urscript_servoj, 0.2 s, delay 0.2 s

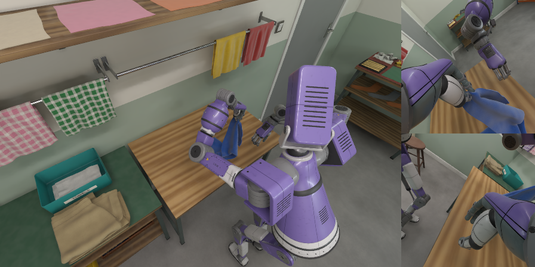R joints 65 78 -54 127 102 -58 -50, 337 -197 113, 0 0 -100, 4 100 0, 41, tips 14 19 124, 21 75 125, 4 75 125, -13 75 122. L joints 95 12 -48 96 82 -92 -16, 456 -76 280, 0 0 -100, -1 100 0, 0, tips 12 -44 122, 22 -55 126, 3 -56 126, -13 -48 122. Torso joints 435. Base. Camera -60 556 1052, 53 -39 -75, -57 -82 2
servoj([1.1404, 1.3590, -0.9492, 2.2252, 1.7732, -1.0203, -0.8688]) # right
rq_move(146) # right
set_thumb([0.014, 0.019, 0.124]) # right
set_index([0.021, 0.075, 0.125]) # right
set_middle([0.004, 0.075, 0.125]) # right
set_ring([-0.013, 0.075, 0.122]) # right
servoj([1.6549, 0.2148, -0.8324, 1.6766, 1.4230, -1.6071, -0.2866]) # left
rq_move(255) # left
set_thumb([0.012, -0.044, 0.122]) # left
set_index([0.022, -0.055, 0.126]) # left
set_middle([0.003, -0.056, 0.126]) # left
set_ring([-0.013, -0.048, 0.122]) # left
set_torso([0.435])
set_base([0.000, 0.000, 0.0000])

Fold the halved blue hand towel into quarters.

servoj([1.1193, 1.4050, -0.9406, 2.1875, 1.8418, -1.0234, -0.9778]) # right
rq_move(147) # right
set_thumb([0.015, 0.020, 0.124]) # right
servoj([1.6352, 0.2182, -0.8871, 1.7966, 1.4054, -1.5682, -0.1729]) # left
set_thumb([0.020, -0.075, 0.105]) # left
set_index([0.019, -0.032, 0.115]) # left
set_middle([0.005, -0.044, 0.119]) # left
set_ring([-0.013, -0.049, 0.122]) # left
set_torso([0.437])
set_base([0.000, 0.000, -0.0001])
